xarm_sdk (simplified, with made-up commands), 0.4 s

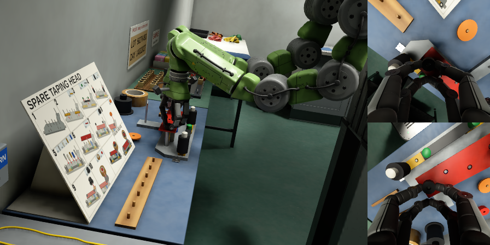R 557 -120 87, 0 0 -100, 49 87 0, 19, tips 18 -17 145, 18 18 145, -18 5 145, -18 -4 145. L 529 53 88, -1 -1 -100, 67 -74 0, 19, tips 19 17 145, 18 -18 146, -18 -5 146, -18 4 146. Base. Camera 415 1180 525, 7 -93 -35, -98 -12 13
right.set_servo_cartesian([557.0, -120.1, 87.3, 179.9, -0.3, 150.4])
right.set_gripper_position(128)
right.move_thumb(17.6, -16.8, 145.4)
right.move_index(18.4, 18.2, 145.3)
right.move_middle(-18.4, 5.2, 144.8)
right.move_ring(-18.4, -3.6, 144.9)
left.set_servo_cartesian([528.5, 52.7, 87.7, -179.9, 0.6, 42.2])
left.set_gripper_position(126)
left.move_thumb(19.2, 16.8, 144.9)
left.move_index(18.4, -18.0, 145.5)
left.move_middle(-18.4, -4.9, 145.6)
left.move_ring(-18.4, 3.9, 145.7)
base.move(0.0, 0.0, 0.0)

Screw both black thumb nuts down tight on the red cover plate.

right.set_servo_cartesian([557.3, -120.0, 88.7, 179.9, -0.4, 149.9])
right.set_gripper_position(157)
right.move_thumb(18.1, -19.8, 145.0)
right.move_index(18.4, 19.6, 145.2)
right.move_middle(-18.4, 7.8, 144.6)
right.move_ring(-18.4, -6.1, 144.7)
left.set_servo_cartesian([529.4, 53.9, 89.8, -180.0, 0.3, 41.7])
left.set_gripper_position(156)
left.move_thumb(18.7, 19.5, 145.3)
left.move_index(18.4, -20.6, 145.9)
left.move_middle(-18.4, -7.5, 145.8)
left.move_ring(-18.4, 6.5, 145.9)
